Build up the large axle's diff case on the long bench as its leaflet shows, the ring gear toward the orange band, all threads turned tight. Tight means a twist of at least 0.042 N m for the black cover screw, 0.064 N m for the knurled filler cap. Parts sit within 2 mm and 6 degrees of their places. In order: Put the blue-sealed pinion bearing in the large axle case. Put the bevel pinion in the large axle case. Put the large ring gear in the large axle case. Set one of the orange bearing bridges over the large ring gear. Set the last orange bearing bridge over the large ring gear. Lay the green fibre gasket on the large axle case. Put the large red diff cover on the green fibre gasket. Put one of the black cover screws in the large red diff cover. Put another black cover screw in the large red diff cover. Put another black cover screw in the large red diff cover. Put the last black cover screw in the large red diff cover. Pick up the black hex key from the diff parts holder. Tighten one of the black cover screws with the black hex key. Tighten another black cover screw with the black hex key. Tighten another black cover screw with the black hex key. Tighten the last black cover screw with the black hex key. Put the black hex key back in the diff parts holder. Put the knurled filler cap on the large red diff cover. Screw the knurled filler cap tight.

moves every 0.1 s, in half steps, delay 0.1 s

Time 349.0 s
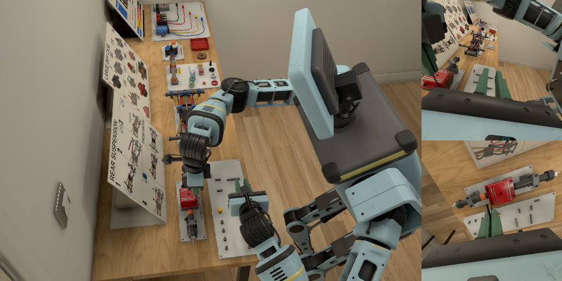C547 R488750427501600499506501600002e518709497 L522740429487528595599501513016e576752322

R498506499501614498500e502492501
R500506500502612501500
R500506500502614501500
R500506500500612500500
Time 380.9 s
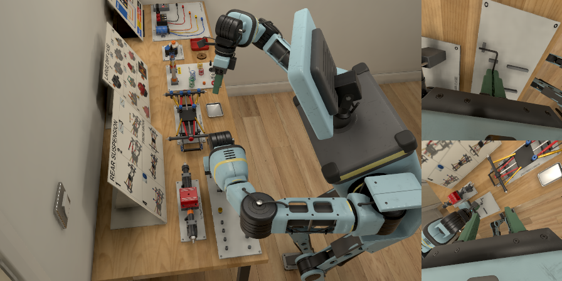C547 R505712510484596476517526595056e549700578 L507782459500600499599500514002e531721387

L499510502
L500510500501500498500
L500512500
L500510500
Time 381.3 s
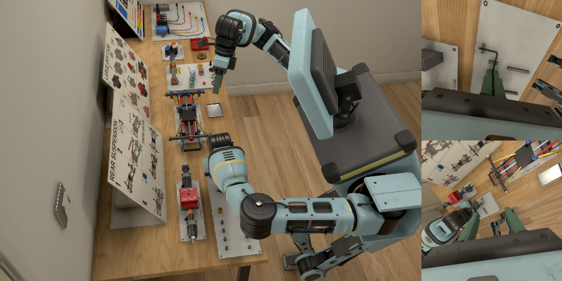C547 R505712510484596476517526595056e549700578 L507784459502600500599498514002e531722387

L500506500
L500500500
hold
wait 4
L500500500500500500514
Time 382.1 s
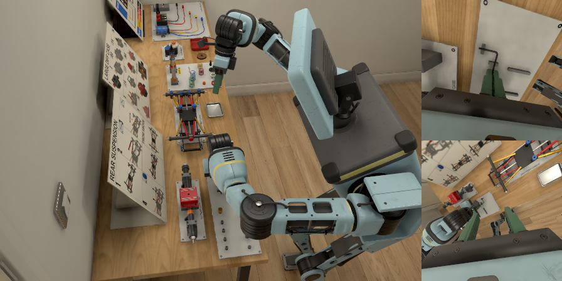C547 R505712510484596476517526595056e549700578 L507785460502600500599498514002e531723387

hold
hold
hold
L501498498
L501490498
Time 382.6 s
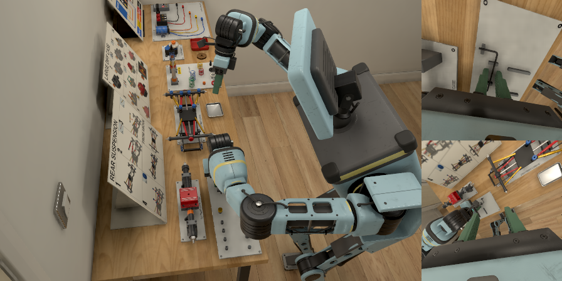C547 R505712510484596476517526595056e549700578 L507785460502600500599498514016e531723387

L501478498
L500464494500494500500
L500456485500484500500
L500458472500470500500
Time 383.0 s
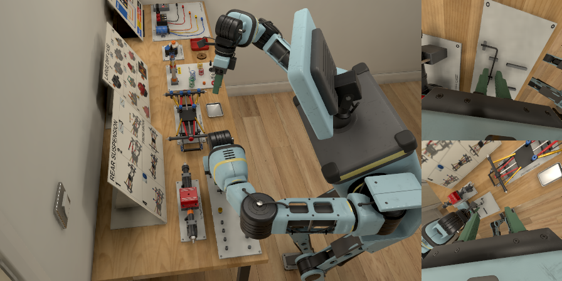C547 R505712510484596476517526595056e549700578 L507779458502600500598498517016e531720386

L500468457500456500500
L501478444499442502500
L502490436499434502500
L501496432500432500500
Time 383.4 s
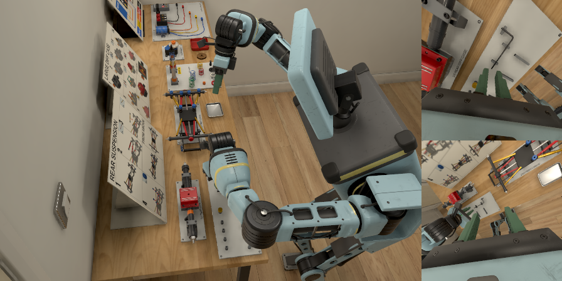C547 R505712510484596476517526595056e549700578 L507773448500600500586499552016e532716377

L500500431498430499500
L501506434498432499500
L501510442500440500500
L502512462500462500500
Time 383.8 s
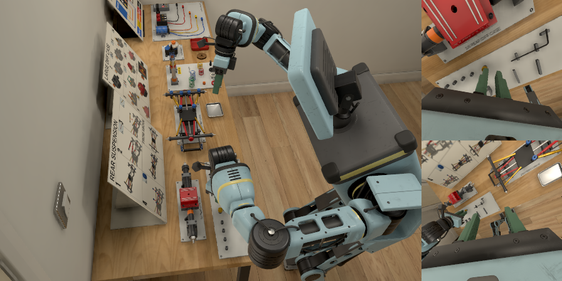C547 R505712510484596476517527595056e549700578 L507773433500600500549500587016e535716363

L500510485498484499500
L499506497
L500502500500498500500
hold
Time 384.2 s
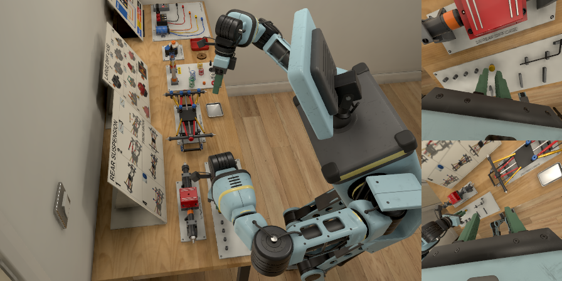C547 R505712510484596476517526595056e549700578 L507775430500600500538500593016e536717359

hold
L500504500500500500510
L499510502
L500518500499500502500
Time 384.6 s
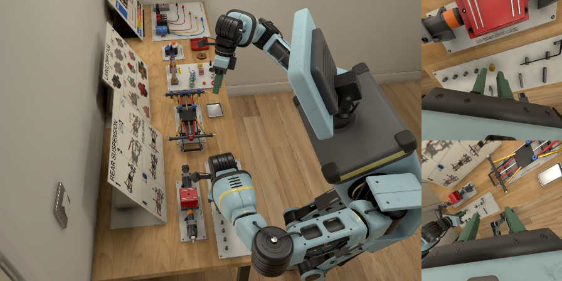C547 R505712510484596476517526595056e549700578 L507775430500600500537500593026e536717359

L500522500e500504500
L500524500e500504500
L500522500
L500518500
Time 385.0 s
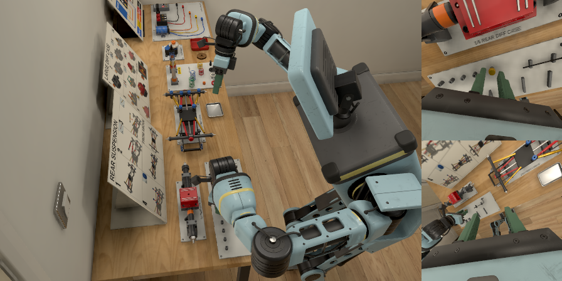C547 R505712510484596476517526595056e549699578 L507780430499600500537500593026e536719359

L500514500
hold
L500502500
hold
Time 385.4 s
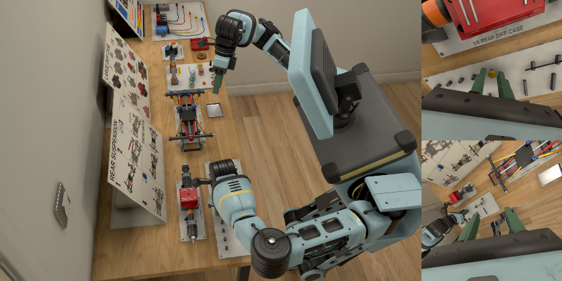C547 R505712510484596476517526595056e549700578 L507783430499600500537500593026e536720359

hold
L500500500500500500474
hold
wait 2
L500498500
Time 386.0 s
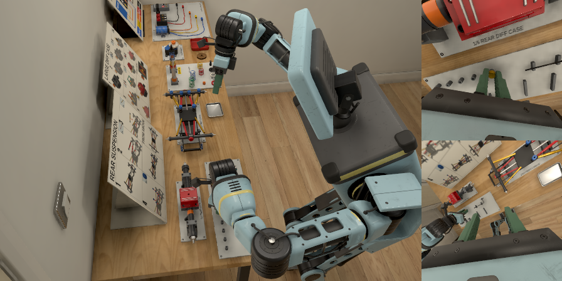C547 R505712510484596476517526595056e549700578 L507783430499600500537500593015e536720359

L500494500
L500490500
L500488500
L498474499500498500500
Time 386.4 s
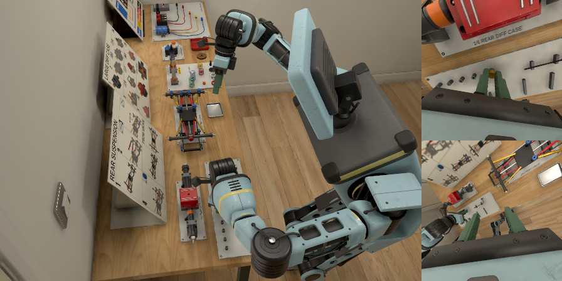C547 R505712510484596476517526595056e549700578 L507781430499600500537500593015e536720359

L496448500500494500500
L488428502500480500500
L477422504500462500500
L465430506500444500500
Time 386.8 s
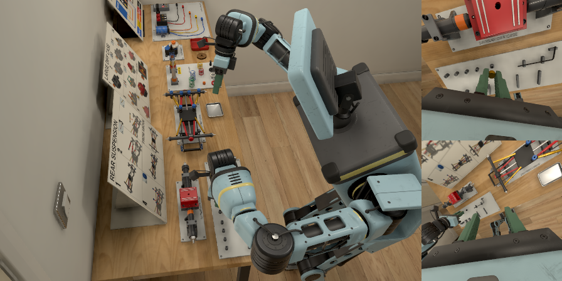C547 R505712510484596476517526595056e549700578 L505769430499600500527500596015e536715359

L458450507501432498500
L457472506501426498500
L455486506500426500500
L455494506497424501500e491488533
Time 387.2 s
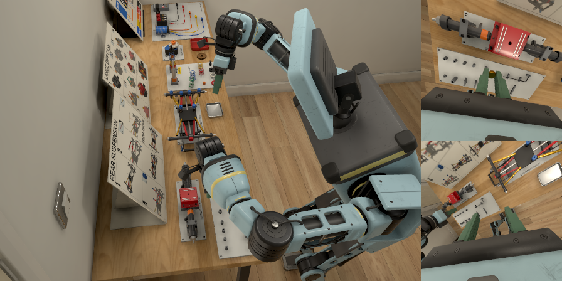C547 R505712510484596476517526595056e549699578 L496759432500600500475500597015e535709364

L454498507498424499500e492490536
L454500507500424500500e493492534
L455500506499426502500e493498534
L461502506499434502500e494502530
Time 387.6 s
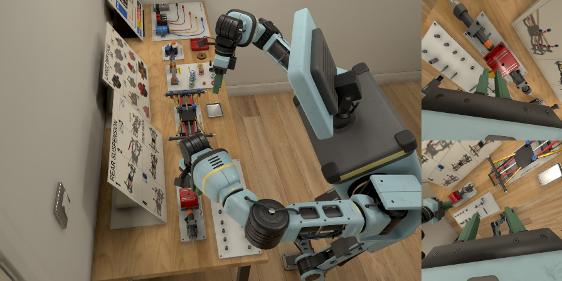C547 R505712510484596476517526595056e549699578 L486759433501600500426501567015e533707372

L470500505500450500500
L480500503500468500500
L491500501500484500500
L496500500499494502500
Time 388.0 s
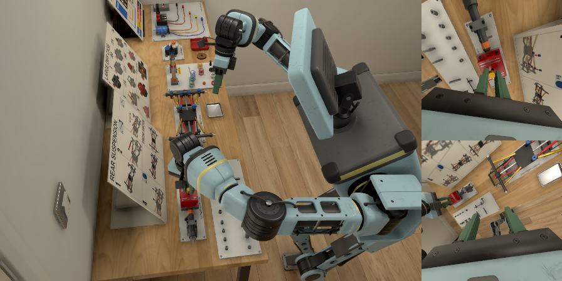C547 R505712510484596476517526595056e549699578 L480759434501600500408501539015e532707378

L500500500499498502500
L500500500
hold
hold
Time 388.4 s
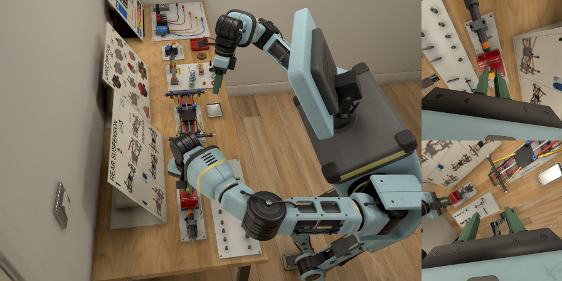C547 R505712510484596476517526595056e549699578 L480759434500600499407500538015e532707378

L502502501
L502506501
L500510500
L500512500
L500510500
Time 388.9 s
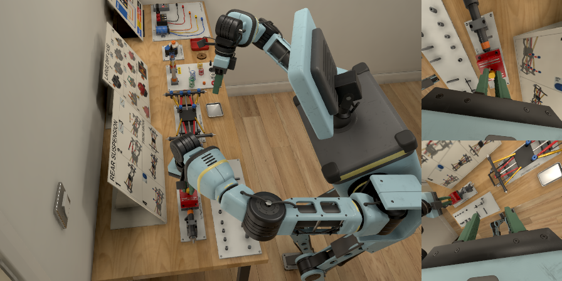C547 R505712510484596476517526595056e550699578 L480760434500600499407500538015e532708378

L500510500
L500508500
hold
L500502500502500501500
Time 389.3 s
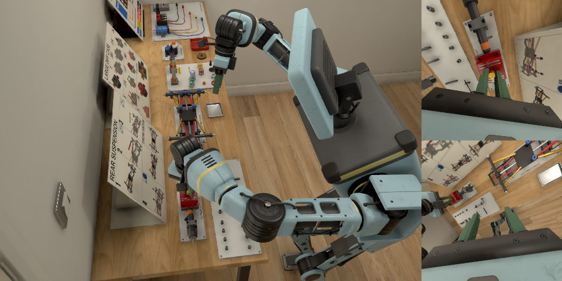C547 R505712510484596476517526595056e550699578 L480762434500600499407500538015e532709378

hold
hold
L500502500500542500500
L500502500500586500500
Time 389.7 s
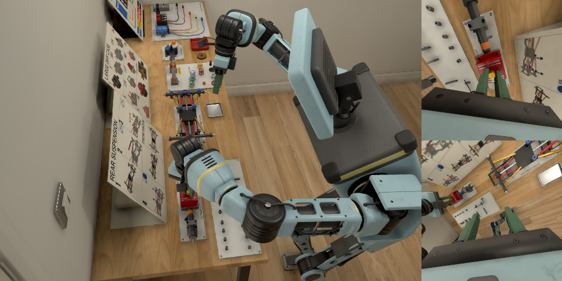C547 R505712510484596476517526595056e550699578 L480762434500600500407500538014e532709377

L500502500500600500500
L500502500500600500500
L500502500500602500500
L500502500500604500500
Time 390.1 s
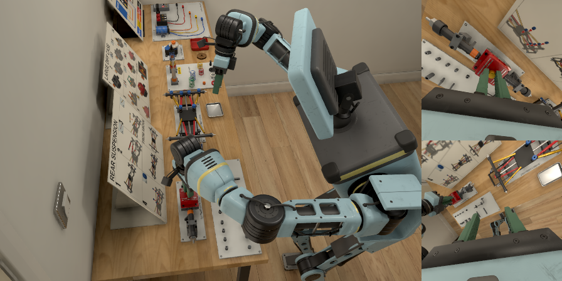C547 R505712510484596476517526595056e550699578 L480762434500600500452500588014e532710377

L500502500500602500500
L500502500500602500500
L500502500500604500500
L500502500500602500500
